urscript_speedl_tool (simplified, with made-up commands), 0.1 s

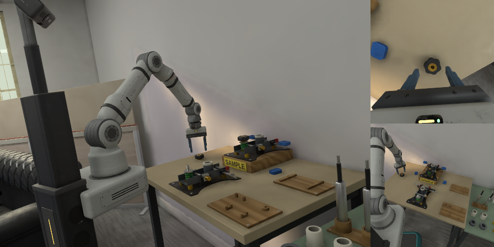R 23 361 1556, 0 100 0, -100 0 4, 68. Base. Camera 417, -2 13 99, 99 14 0

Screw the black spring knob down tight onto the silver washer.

speedl(in_tool([0.001, 0.001, 0.070, 0.00, 0.00, 0.00]), a=5)
rq_move(98)
set_base([0.000, 0.000, 0.00])
